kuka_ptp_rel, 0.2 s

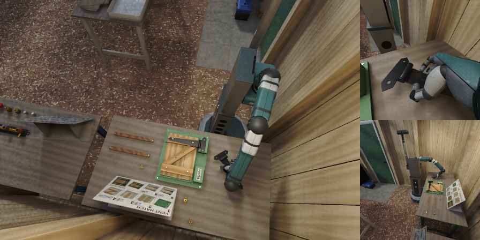R joints 99 78 53 89 -126, -48 -473 893, -44 32 -84, 75 65 -15, 24, tips 16 20 108, 20 73 108, 7 45 63. Torso joints 769. Base. Camera -281 -764 2198, -10 37 -92, 97 24 -1

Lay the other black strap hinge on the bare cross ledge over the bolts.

PTP_REL {A1 -2.26, A2 -6.07, A3 7.52, A4 -8.65, A5 14.71}
GRIP(9.0)
SET_thumb({thumb_x 0.3, thumb_y 1.0, thumb_z -1.2})
